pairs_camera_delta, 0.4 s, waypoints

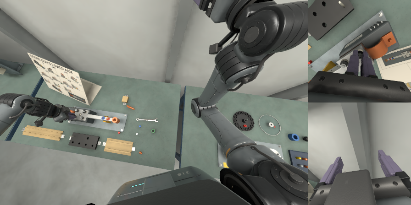R 154 -302 264, -21 -88 44, 98 -20 6, 94. L -541 91 680, 0 31 95, -58 -78 26, 12. Base. Camera 825, 0 -31 -95

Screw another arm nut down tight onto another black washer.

R: position x=+0 y=+0 z=+0 | L: position x=+0 y=+1 z=+0 rotation rx=+0.0 ry=+16.6 rz=+50.6 grip=-12 | base forward=+0 left=+0 turn_left=+0.0
